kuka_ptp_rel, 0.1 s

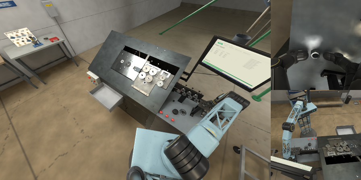R joints 46 87 2 48 8 54 142, 664 -559 856, 0 19 -98, -98 22 4, 35, tips 0 -31 158, 30 124 157, 0 28 160, -30 125 157. Torso joints 796. Base. Camera 14 216 1939, 60 10 -80, 16 -99 0

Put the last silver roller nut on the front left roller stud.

GRIP(33.9)
SET_thumb({thumb_x 0.0, thumb_y 1.8, thumb_z -0.2})
SET_middle({middle_x 0.0, middle_y -1.6, middle_z 0.5})
